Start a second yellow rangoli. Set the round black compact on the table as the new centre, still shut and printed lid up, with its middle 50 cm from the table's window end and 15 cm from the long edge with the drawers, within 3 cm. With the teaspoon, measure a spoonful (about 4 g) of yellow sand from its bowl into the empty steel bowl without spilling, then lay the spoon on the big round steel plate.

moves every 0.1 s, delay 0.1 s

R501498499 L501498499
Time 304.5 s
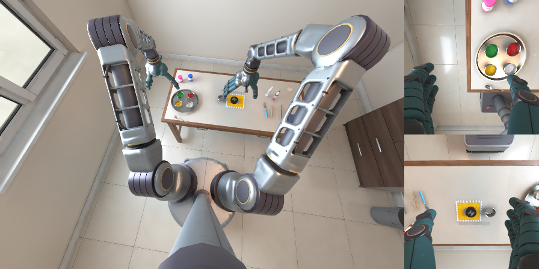C569 R576717417500600500401500514202t500381732i537616735m500616735r463616735e594561329 L423727449500600500599500487202t500620732i537383734m500383734r463383734e435573358

R500498499 Li500497499r500497499
Li500483493r500483493
L500498498i500472487r500472487
Li500463478r500463478
Li500474482r500474482
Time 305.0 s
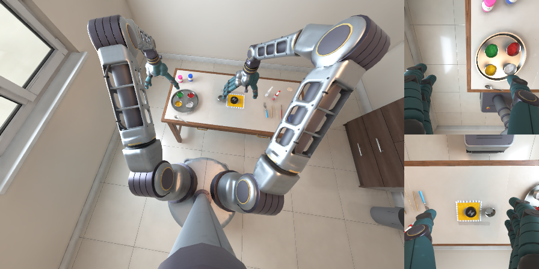C569 R576717417500600500401500514202t500381732i537616735m500616735r463616735e594561329 L423727449500600500599500487202t500620732i537361725m500383734r463361725e435574358

Li500481485r500481485
hold
hold
L501499498t500499500m500501500
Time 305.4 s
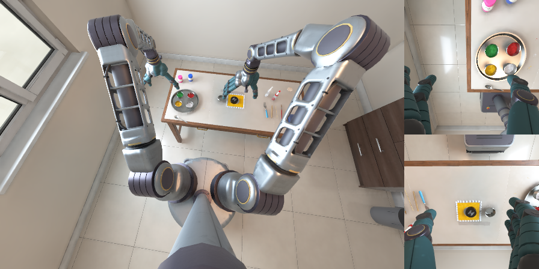C569 R576717417500600500401500514202t500381732i537616735m500616735r463616735e594561329 L423727449500600500599500486202t500620732i537337707m500383734r463337707e435573358

R501500500500503500500t500506500i500494500m500494500r500494500 L503501494501497500500t500494500m500506500
R501502501500507500500t500511500i500489500m500489500r500489500 L507504488501494501500t500489500m500512500
R502505503500513500500t500511500i500489500m500489500r500489500 L513509479501488502500t500489500m500512500
R502508505501517500500t500509499i500489499m500489499r500489499 L519514471502483503500t500491500m500511500
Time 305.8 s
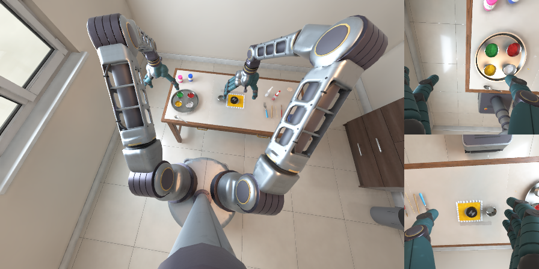C569 R576717417500600499402500520190t500389733i537607735m500607735r463607735e594561330 L425729446500600501600500492190t500611732i537336707m500393735r463336707e436572357

R503509507501519500500t500507499i500489499m500489499r500489499 L522517467502480503500t500493500m500511500
R502509506500520500500t500506500i500489500m500489500r500489500 L522517466502480503500t500494500m500511500
R503509506500520500500t500507500i500488500m500488500r500488500 L521517466502481503500t500494499m500511499
R501509507501520500500t500508500i500487500m500487500r500487500 L521518466502481503500t500493499m500511500
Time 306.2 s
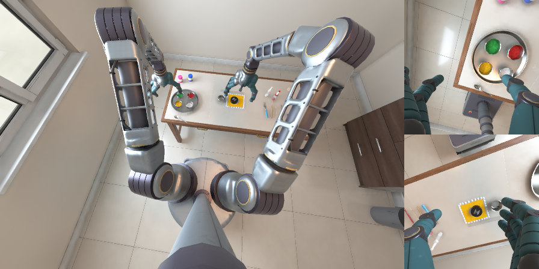C569 R576722421499600499412500547167t500398732i537593734m500593734r463593734e590564333 L433737434496600503598503520167t500602733i537336707m500407735r463336707e446567356

R502509507501519499500t500508500i500488500m500488500r500488500 L521518466501481503500t500492499m500512500
R501508507501519500500t500509499i500488500m500488500r500488500 L522517466501481503500t500491500m500513500
R502509506501519500500t500509499i500488500m500488500r500488500 L522518466501481503500t500491500m500512500
R502509506501519500500t500510500i500488500m500488500r500488500 L522518467501481503500t500491500m500512500
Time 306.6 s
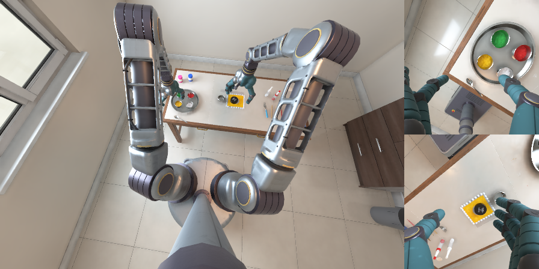C569 R577726424499600499428500570141t500408732i537578734m500578734r463578734e587567337 L441745421492600505588505547142t500593732i537336707m500422734r463336707e459565354

R502509506500519499500t500511500i500488500m500488500r500488500 L521518467501481503500t500491500m500512500
R501509507500520500500t500512500i500488500m500488500r500488500 L521518467501481504500t500490500m500505500
R501508507501520500500t500512500i500489500m500489500r500489500 L520518467502481504500t500490500m500505500
R502509507501519500500t500512500i500495500m500495500r500495500 L522518467502481503500t500489500m500504500
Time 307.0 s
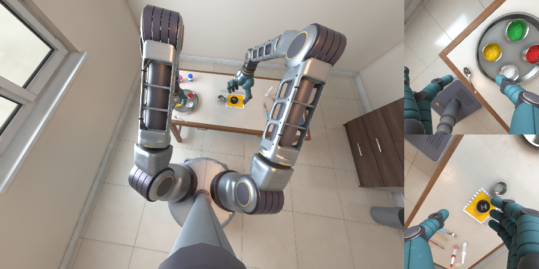C569 R578730427499600499451501587114t500420732i537563734m500563734r463563734e583570341 L450753408487599504571507570121t500582732i537336707m500433734r463336707e476566354

R502508506501519499500t500511500i500497500m500497500r500497500 L521518467502481503500t500489500
R501509506501520499500t500512500 L520517469501482503500t500490500
R501509506501520500500t500501500i500499500m500499500r500499500 L515513475501487503500t500491500
R501509507501519500500t500506500i500495500m500495500r500495500 L510508483500492502500t500495500i500503503m500511499r500503503
